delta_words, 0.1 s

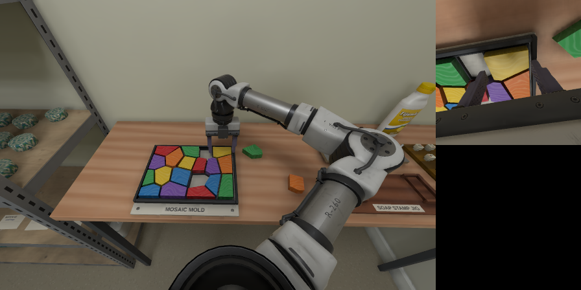R 15 454 432, 0 99 -14, 100 1 4, 74. Base. Camera 502, 0 71 70, 100 0 0

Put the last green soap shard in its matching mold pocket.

R left 26 up 17 near 3 tipaway 1 cw 15 tipright 2 open 36 B500500500
